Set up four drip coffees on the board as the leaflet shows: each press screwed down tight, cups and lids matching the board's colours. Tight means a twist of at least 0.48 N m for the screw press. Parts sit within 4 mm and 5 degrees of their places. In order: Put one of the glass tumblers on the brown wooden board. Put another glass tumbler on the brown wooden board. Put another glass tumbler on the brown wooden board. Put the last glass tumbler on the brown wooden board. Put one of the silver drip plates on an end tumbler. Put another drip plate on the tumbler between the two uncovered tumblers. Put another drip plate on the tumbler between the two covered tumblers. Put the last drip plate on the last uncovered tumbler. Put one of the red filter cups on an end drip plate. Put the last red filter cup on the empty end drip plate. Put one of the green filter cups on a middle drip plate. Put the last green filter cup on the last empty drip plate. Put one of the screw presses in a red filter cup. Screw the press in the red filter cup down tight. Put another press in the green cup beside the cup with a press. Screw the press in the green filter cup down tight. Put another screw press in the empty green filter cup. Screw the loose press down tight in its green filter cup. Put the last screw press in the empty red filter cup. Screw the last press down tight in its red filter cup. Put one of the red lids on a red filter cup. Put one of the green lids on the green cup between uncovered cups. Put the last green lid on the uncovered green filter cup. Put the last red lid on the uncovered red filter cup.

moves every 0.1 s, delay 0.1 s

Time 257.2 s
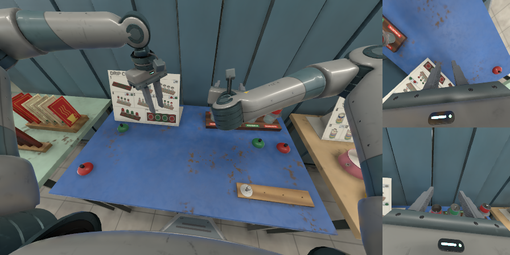C549 R545571374527524593596500473080e606536325 L465589353500600500439500421035e385521325 E507549

R576462492500511500500e558478458
R575462492500511500500e556482455
R575463492500511500500e554485452
R570466493500510500500e549488452
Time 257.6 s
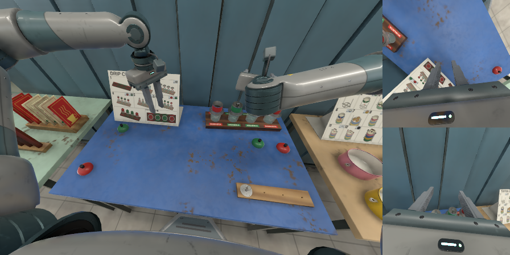C549 R573557372539524589592500460080e630527307 L465589353500600500439500421035e385521325 E507549

R563471493500509500500e541492456
R547480494501507500500e529498468
R533488496501505500500e519500478
R517495498
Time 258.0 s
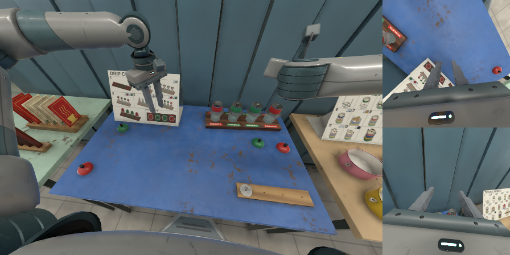C549 R591550371546524585588500452080e641525295 L465589353500600500439500421035e384521326 E507549

hold
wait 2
R500499498
hold
B497497495
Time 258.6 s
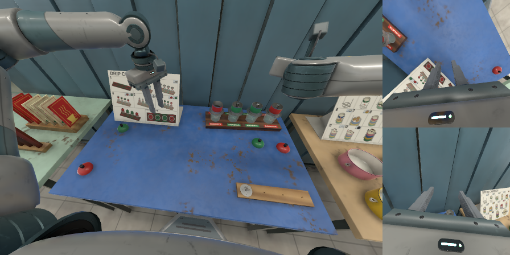C549 R593549371547524585587500451080e643525293 L465589353500600500439500421035e385521326 E507549

B489487481
B479475463
L505496495501500501500 B471466451
B469465448
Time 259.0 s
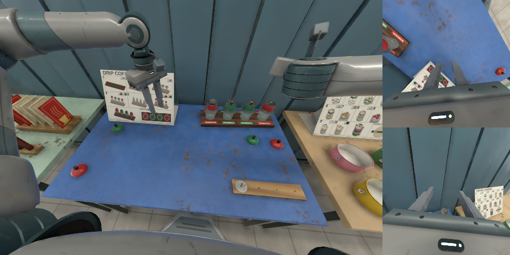C549 R594549370548524585587499451080e649525286 L466589352501600499439500421035e391521324 E507549

B474471456
B485483474
hold
hold
